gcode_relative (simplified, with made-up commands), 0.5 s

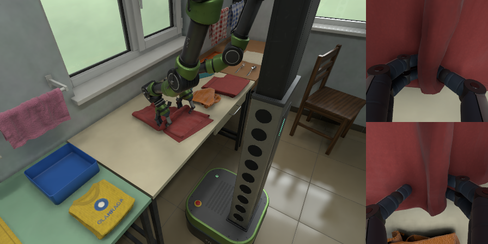R 396 -96 176, 5 0 -100, 100 0 5, 44, tips 0 -31 146, 12 30 147, -12 30 147. L 419 94 166, 1 0 -100, -100 0 -1, 5, tips 0 10 142, 12 -12 144, -12 -12 144. Base. Camera -260 833 979, 46 -63 -62, -82 -57 -3

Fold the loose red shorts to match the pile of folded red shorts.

T1 G91 G1 X-5.5 Y0.3 Z-8.5 A0.2 B-1.7 C0.0 S51.7
T1 M100 (thumb) 0.0 -1.7 0.0
T1 M100 (index) 0.0 1.8 0.0
T1 M100 (middle) 0.0 1.6 0.0
T2 G91 G1 X0.0 Y0.0 Z0.0 A0.0 B0.0 C0.0 S0.2
